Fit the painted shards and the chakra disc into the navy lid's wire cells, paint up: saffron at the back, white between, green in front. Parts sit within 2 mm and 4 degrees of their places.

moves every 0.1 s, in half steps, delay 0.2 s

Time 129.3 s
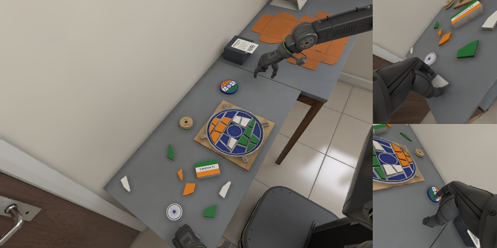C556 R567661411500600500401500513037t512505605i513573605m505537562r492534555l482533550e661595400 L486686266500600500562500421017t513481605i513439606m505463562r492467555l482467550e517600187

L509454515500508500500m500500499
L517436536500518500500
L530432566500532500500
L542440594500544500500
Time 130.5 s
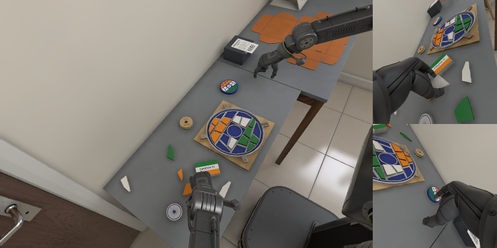C556 R567661411500600500401500513037t512505605i513573605m505537562r492534555l482533550e661595400 L503672306500600500500500400018t513482605i512440605m505463561r492467554l482467549e495598218

L561502643503568501500e481508669
L560508641503566501500
L558516633503562501500
L553522622502556499500
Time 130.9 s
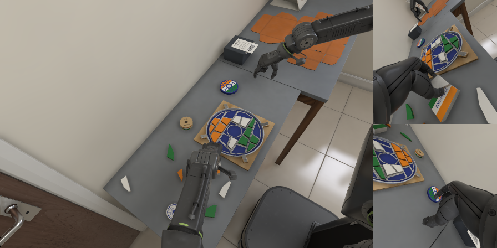C556 R567661411500600500401500513037t512505605i513573605m505537562r492534555l482533550e662596400 L512672327500600499466499406018t513482605i512440605m505463561r492467554l482467549e491597240

L543530596502546499500
L532534570502534499500
L518530538
L507522517503508501500
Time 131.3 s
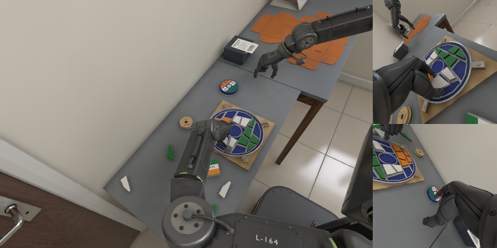C556 R567661412500600500401500513037t512505605i513573605m505537562r492534555l482533550e662596400 L521675348500600499437499423018t513482605i512440605m505463561r492467554l482467549e494606263

L501512502
hold
hold
hold
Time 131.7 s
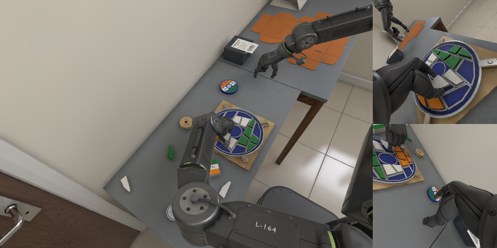C556 R567661411500600500401500513037t512505605i513573605m505537562r492534555l482533550e662596400 L523680354500600500430500428018t513482605i512440605m505463561r492467554l482467549e497611269

L501500497
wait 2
L499506498501498502500
L497512499501496502500
L497516499
L497514499i500501500
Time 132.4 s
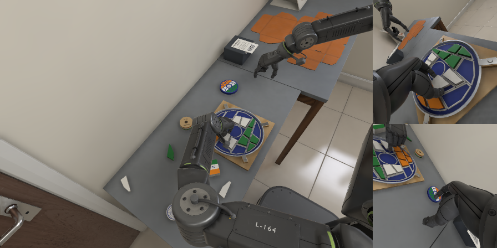C556 R567661411500600500401500513037t512505605i513573605m505537562r492534555l482533550e662596400 L523680354500600500430500428018t513482605i512440605m505463561r492467554l482467549e497611269

Lt500499500
Lt500501500i500499500
Lt500502500i500499500
Lt500502500i500498500
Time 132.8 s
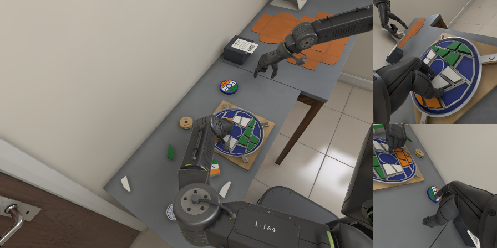C556 R567661411500600500401500513037t512505605i513573605m505537562r492534555l482533550e662596400 L522683354500600500431500427018t513482605i512439606m505463561r492467554l482467549e497613270

Lt500503500i500497500
hold
Lm500500501
L501498497r500500501l500500501e500494504
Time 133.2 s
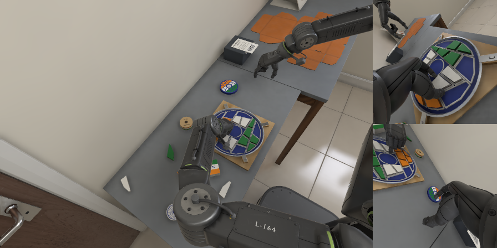C556 R567661411500600500401500513037t512505605i513573605m505537562r492534555l482533550e662596400 L522683354500600500432500427021t513484605i512437606m505463561r492467554l482467549e497613270

L501488497
L499476494t500496500i500504500m500500501
L486460485500506500500t500494500i500506500
L469452472500512500500i500506500
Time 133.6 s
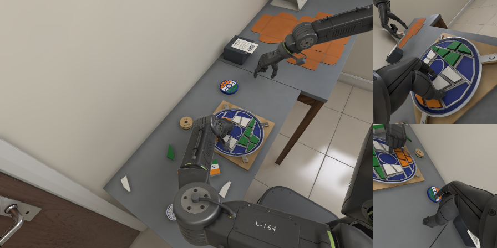C556 R567661411500600500401500513037t512505605i513573605m505537562r492534555l482533550e662595400 L522682354499600500432500427023t513485605i512436606m505463562r492467555l482467550e497611270

L443450450500520500500t500498500i500503500
L418458432500528500500t500498499i500503499m500500499e484488445
L399470416499534498500t500498500i500501500m499500500e486496441
L387484407499540498500i500503500e490502452
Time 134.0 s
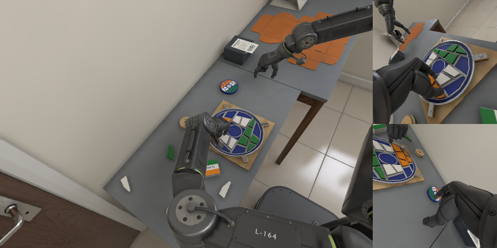C556 R568661411500600500401500513037t512505605i513573605m505537562r492534555l482533550e662595400 L516675349499600500426500432015t513481605i512442606m506464562r492467555l482467550e495609265

L380496399499542498500i500502500m500500499r500500499l501500499e493506457
L379504397500544500500i500500499m500500501r500499500l501500500e495504473
L385514403500542500500i500499500m500500501e498496489
L395520413500538500500r500500501e499488510
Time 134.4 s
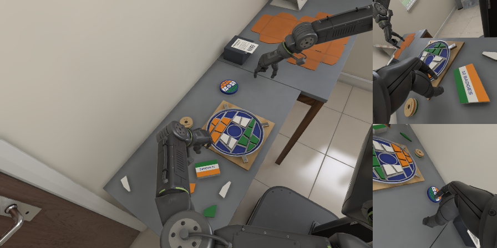C556 R567661411500600500401500513037t512505605i513573605m505537562r492534555l482533550e662595400 L498672334500600500413500450012t513479605i513444605m505464561r492467555l482467549e493609256

L417526430498530501500e502486520
L439526448498522501500e502492527
L466524469e504500523
L484520484
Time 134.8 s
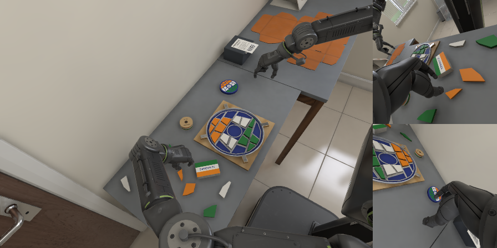C556 R567661411500600500401500513037t512505605i513573605m505537562r492534555l482533550e662595400 L480676319500600501405501470013t513479605i513443605m505464563r492466556l482467550e492607256

hold
hold
hold
hold
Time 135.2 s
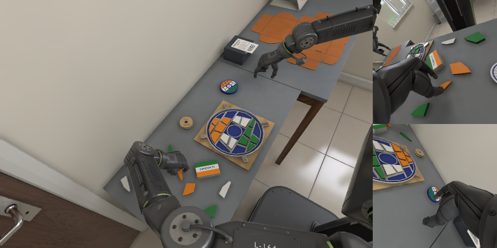C556 R567661411500600500401500513037t512505605i513573605m505537562r492534555l482533550e662595400 L478679317500600500404500473013t513479605i513443605m505464563r492466556l482467550e493608257

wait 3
L500522500
L500542500
L502548499
L501534497t500496500i500503500
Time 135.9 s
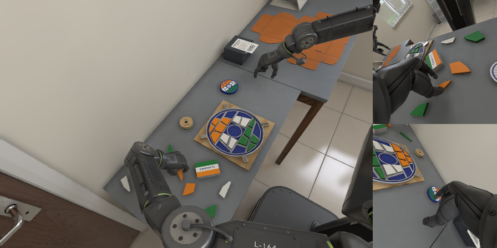C556 R567661411500600500401500513037t512505605i513573605m505537562r492534555l482533550e662595400 L478682318500600500404500472013t513479605i513443605m505464563r492466556l482467550e493610259

L501518497t500494500i500505500
Lt500494500i500505500
Lt500495500i500506500
Lt500495500i501506500
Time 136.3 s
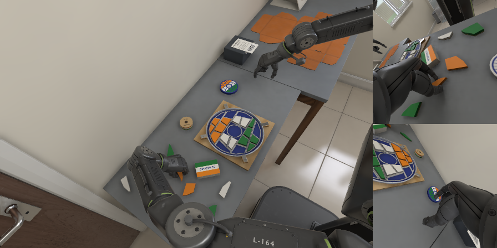C556 R567661411500600500401500513037t512505605i513573605m505537562r492534555l482533550e662595400 L478686318500600500404500472006t513474605i513447606m505464563r492466556l482467550e494612260

Li501506500
Lt500498499i500503499m500500499r500500499
hold
Lm500500498l500500499e501512502
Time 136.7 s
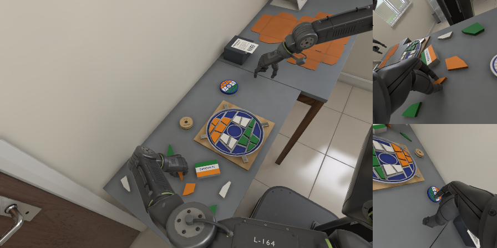C556 R568661411500600500401500513037t512505605i513573605m505537562r492534555l482533550e662595400 L478686318500600500404500472003t513472605i513449607m505464563r492466556l482467550e494612260

L501498497r500500499
L501490497
L502476499500498500500
L512452512500486500500
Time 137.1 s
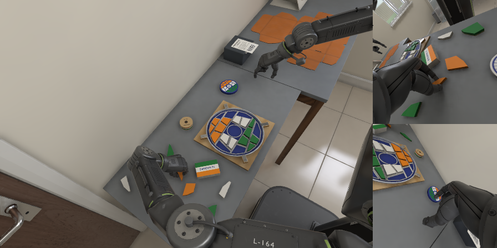C556 R567661411500600500401500513037t512505605i513573605m505537562r492534555l482533550e662596400 L478686318500600500404500473004t513473605i513449606m505463561r492466555l482467549e494613260

L523434528500472500500
L541432554500448500500
L555440577500426500500
L570458598502406499500
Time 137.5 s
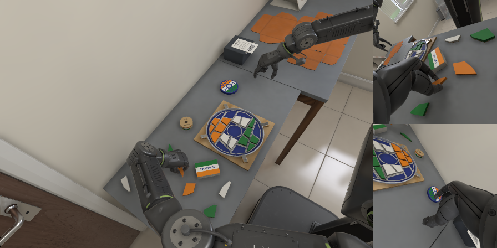C556 R567661411500600500401500513037t512505605i513573605m505537562r492534555l482533550e662596400 L480679321500600500407499464004t513473605i513449606m505463561r492466554l482467549e493610257

L578476609502394499500
L582488614503390501500e499452526
Re498500501 L582494612503392501500e506422566
L574496598504406500500e518400594
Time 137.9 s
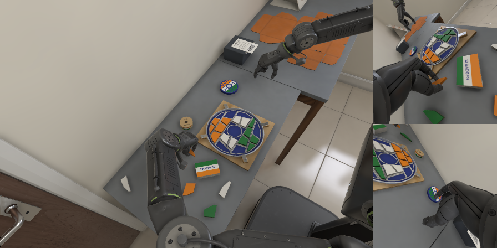C556 R567661411500600500401500513037t512505605i513573605m505537562r492534555l482533550e662596400 L490673337499600498438498422004t513473605i513449606m505463561r492466554l482467549e492605253

L561496580506424499500e534388608
L549496564504438500500e545400608
L544498555503446501500e541442589
L552502565502436499500e527512565
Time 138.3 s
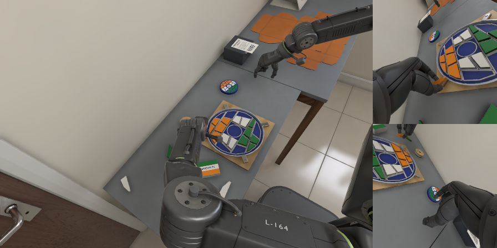C556 R568661412500600500401500513037t512505605i513573605m505537562r492534555l482533550e662595400 L503672354500600499490499401004t513473605i513449606m505463561r492466554l482467549e496586270

L564506588503416501500e523576563
L568510604504400502500e539600586
L569516608504396502500e568594611
L561524592504410502500e578578605
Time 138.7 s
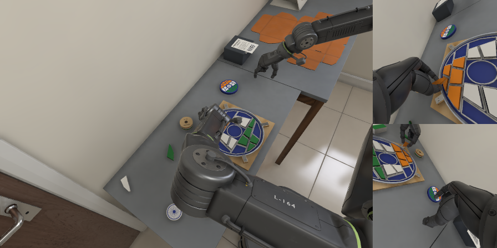C556 R567661411500600500401500513037t512505605i513573605m505537562r492534555l482533550e662596400 L512673367500600498531498405004t513473605i513449606m505463561r492466554l482467549e501592282

L552532569504432502500e575574584
L533532541503456501500e555566554
L517526518501476502500e532554523
L506518503
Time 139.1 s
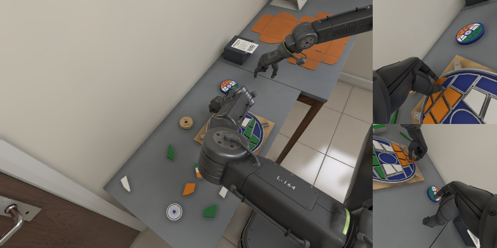C556 R568661412500600500401500513037t512505605i513573605m505537562r492534555l482533550e662595400 L521678381500600500568500427004t513473605i513449606m505463561r492466554l482467549e512604297

hold
L501504497
hold
hold
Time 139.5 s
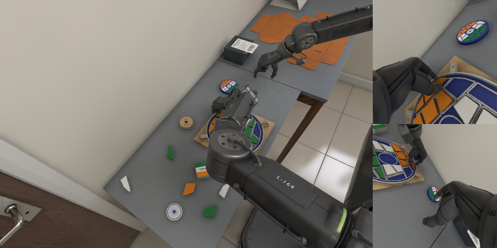C556 R567661411500600500401500513037t512505605i513573605m505537562r492534555l482533550e661595400 L522680382500600500572500430004t513473605i513449606m505463561r492466554l482467549e514608298

hold
hold
hold
L500496496
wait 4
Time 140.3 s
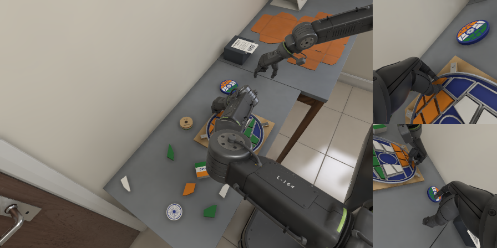C556 R567661411500600500401500513037t512505605i513573605m505537562r492534555l482533550e661595400 L522680382500600500572500430004t513473605i513449606m505463561r492466554l482467549e514608298

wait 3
L499502498502500499500
L497506499e502518499
L496506500e501526495
L497506499i500501500e502526496
Lt500499500
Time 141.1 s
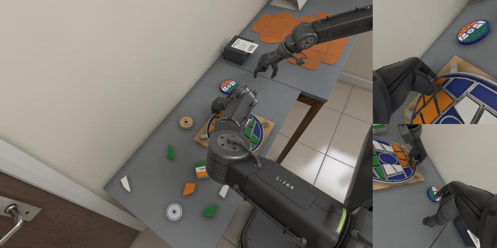C556 R567661411500600500401500513037t512505605i513573605m505537562r492534555l482533550e662596400 L521681382500600500572500430004t513473605i513449606m505463561r492466554l482467549e514610298

Lt500501500i500499500
Lt500502500
Lt500502500i500498500
Lt500503500i499497500
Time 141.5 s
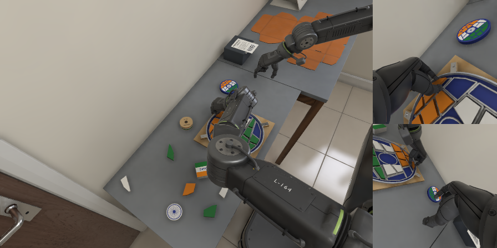C556 R567661411500600500401500513037t512505605i513573605m505537562r492534555l482533550e662595400 L521681382500600500572500430005t513474605i513448606m505463561r492466554l482467549e514612297

Li499496500
Lm500500501r500500501l500500501
hold
Lm500500501
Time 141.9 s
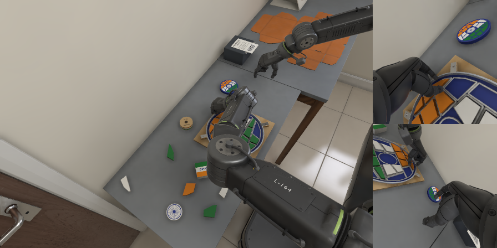C556 R567661411500600500401500513037t512505605i513573605m505537562r492534555l482533550e662595400 L521681382500600500572500430010t512477605i512445606m505463561r492467555l482467549e514612297

L501496497
L501488497
L500476496500498500500t500501500e496498498
L486464485502494499500t500507500i500493500e483496482
L469458472504488495500e468486470
L441460451508480493500
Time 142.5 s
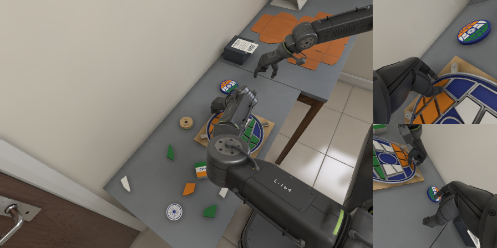C556 R567661411500600500401500513037t512505605i513573605m505537562r492534555l482533550e662596400 L521679382500600500572500431011t512477605i512444606m505463562r492466555l482467550e513611296

L418464432513472490500
L399476416514464489500
L387486404518460487500t500501500e439500397
L382494398519456489500e447502394
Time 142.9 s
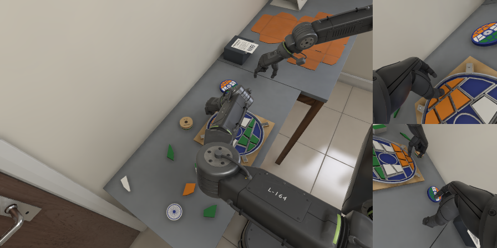C556 R567661411500600500401500513037t512505605i513573605m505537562r492534555l482533550e662596400 L513674376503600504578500438020t512483605i512438606m505463562r492466555l482467550e506609289

L379498397519456489500e454504388
L380504399520456491500e465508393
L383508400521456492500e473508395
L389514403520458495500
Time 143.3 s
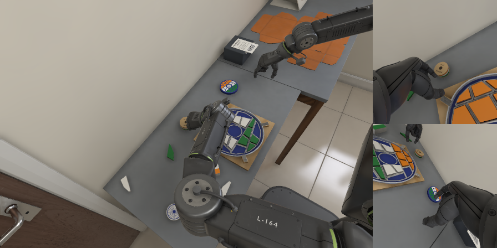C556 R567661411500600500401500513037t512505605i513573605m505537562r492534555l482533550e662596400 L494672360507598516591500458021t512484605i512438606m505463562r492466555l482467550e497609271

L400520413519462496500
L421526428514470496500
L442528448511478498500
L466526469
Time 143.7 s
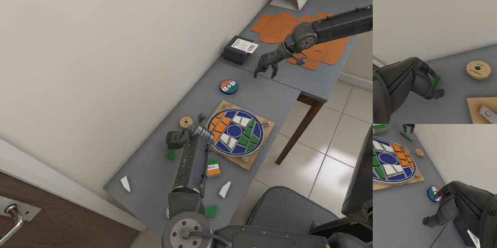C556 R567661411500600500401500513037t512505605i513573605m505537562r492534555l482533550e662596400 L473674344505595531599500484021t512484605i512438606m505463562r492466555l482467550e493612252

L485520486
L497512495
hold
hold
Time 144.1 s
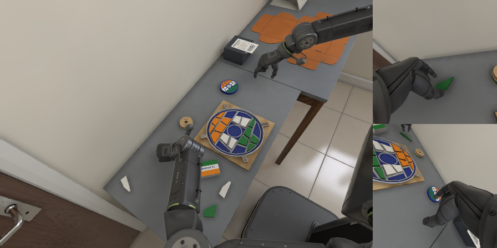C556 R567661411500600500401500513037t512505605i513573605m505537562r492534555l482533550e662596400 L468678339504594534600500491021t512484605i512438606m505463562r492466555l482467550e493614249

hold
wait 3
L500520500500498500500
L500540500
L500546500e506518515
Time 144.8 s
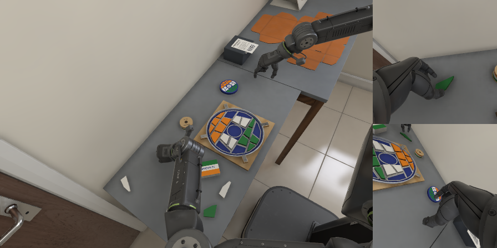C556 R567661411500600500401500513037t512505605i513573605m505537562r492534555l482533550e662596400 L468679339503594534600500491021t512484605i512438606m505463562r492466555l482467550e493615249

L500534500t500496500i500505500
Lt500494500i500507500
L501506497t500494500i500508500
Lt500494500i500508500
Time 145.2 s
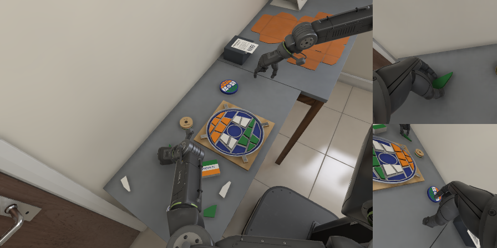C556 R567661411500600500401500513037t512505605i513573605m505537562r492534555l482533550e662596400 L467686339503594534600500492020t512484605i513439606m505463562r492466555l482467550e494617251

Lt500499499i500505499
Lt501497499i501506498
L501500497i501505498m500500499r500500499l500500499
L502490499m500500498r500499498
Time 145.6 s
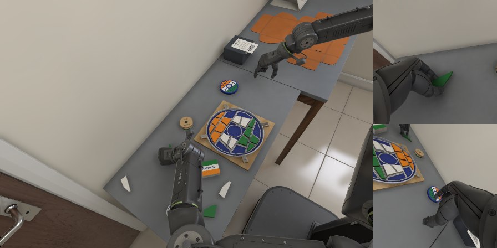C556 R568661411500600500401500513037t512505605i513573605m505537562r492534555l482533550e662596400 L467686339503594534600500492013t512479605i512444607m505464562r492466555l482467550e494618251

L504476500t500496499
L520452502500502500500
L544436507500504500500
L578430514500508500500
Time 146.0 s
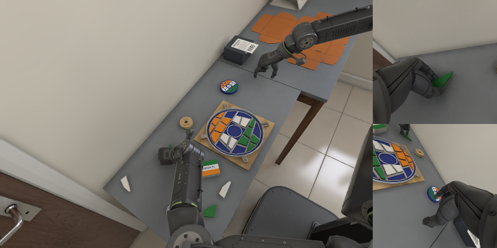C556 R567661411500600500401500513037t512505605i513573605m505537562r492534555l482533550e662596400 L468685339503594534600500492013t513480605i513445606m505463560r492466554l482467549e494617251

L609440524500510500500e497480518
L638458530500514500500e501492534
L656476536500516500500e505496553
L666490537500518500500e509486574
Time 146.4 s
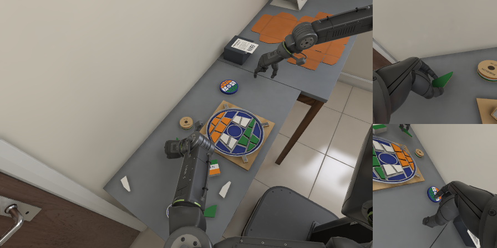C556 R567661411500600500401500513037t512505605i513573605m505537562r492534555l482533550e662596400 L478675341504594534599500489013t513480604i513445606m505463560r492466553l482467549e493614250

L668496538500516500500e513460601
L669498535500516500500e524438623
L669498535499516498500e535426635
L668502533499518498500e550450631
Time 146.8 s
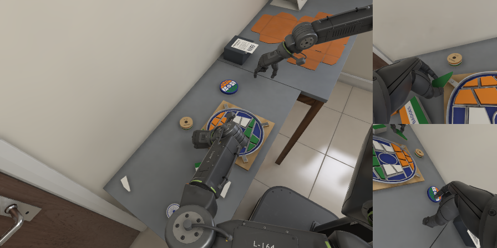C556 R567661411500600500401500513037t512505605i513573605m505537562r492534555l482533550e662596400 L504672348507594534598501480013t513480604i513445606m505463560r492466553l482467549e494611261

L664508533497516499500e567464633
L656516531500516500500e579476625
L640524529500514500500e583482613
L613530522500512500500e575498588
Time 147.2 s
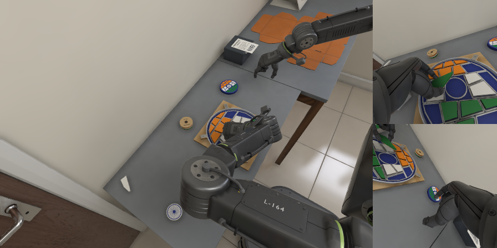C556 R568661412500600500401500513037t512505605i513573605m505537562r492534555l482533550e662596400 L532673354510594533596500471013t513480604i513445606m505463560r492466553l482467549e501602283

L583532514499508498500e559512560
L548528507e536514534
L522522501e518516515
Le508512505
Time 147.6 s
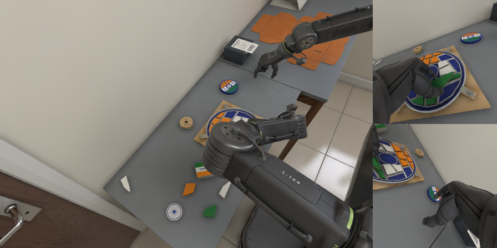C556 R568661412500600500401500513037t512505605i513573605m505537562r492534555l482533550e661595400 L553678359512594532593500464013t513480604i513445606m505463560r492466553l482467549e516602301

hold
hold
hold
hold
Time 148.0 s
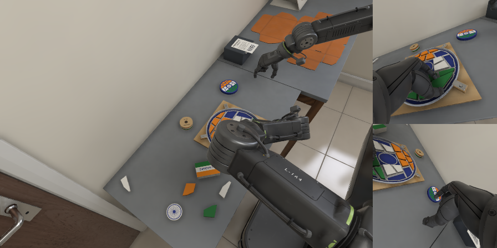C556 R567661411500600500401500513037t512505605i513573605m505537562r492534555l482533550e661595400 L555680359513594532593500464013t513480604i513445606m505463560r492466553l482467549e516603301

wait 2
L497502499
L496504500
L496506500501500502500e498512497
L497506499t501497500i500502500l500500499
Lt500499500i500501500l500500499
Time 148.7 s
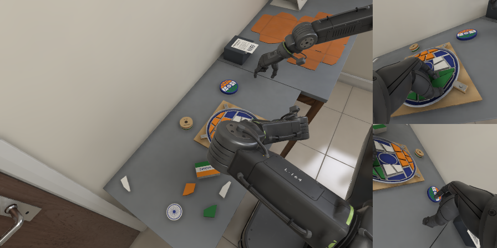C556 R568661411500600500401500513037t512505605i513573605m505537562r492534555l482533550e661595400 L555681359513594532593500463013t513480604i513445606m505463560r492466553l482467549e516603301

Lt500501500i500499500l500500501
Lt500502500l500500501
Lt500502500i500498500
Lt500503500i500497500
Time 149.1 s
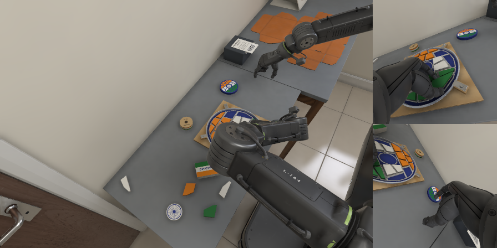C556 R567661411500600500401500513037t512505605i513573605m505537562r492534555l482533550e661595400 L554681359512594532593500464015t513481605i513444606m505463560r492466553l482467549e516605301

Lt500503500i500494500
Lt500501500m500500501r500500501
Li500495500
Li500498500
